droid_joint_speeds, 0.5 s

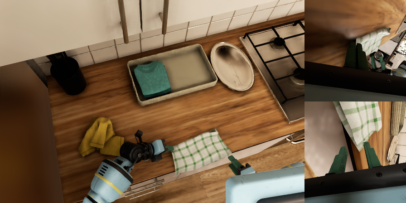R joints 126 18 -104 139 31 -91 15, 428 3 933, 76 28 -58, 54 21 81, 37. L joints 118 76 -93 111 -53 50 -145, 492 261 933, 20 -74 -64, 18 -62 77, 2. Torso joints 363. Base. Camera 248 348 1944, 42 -1 -91, -2 -100 1

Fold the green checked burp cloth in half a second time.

[0.01, 0.01, -0.05, -0.10, -0.03, 0.11, -0.03, 0.69, 0.01, 0.00, 0.00, 0.00, 0.00, 0.00, 0.00, 1.00, -0.002, 0.000, 0.000, 0.000]
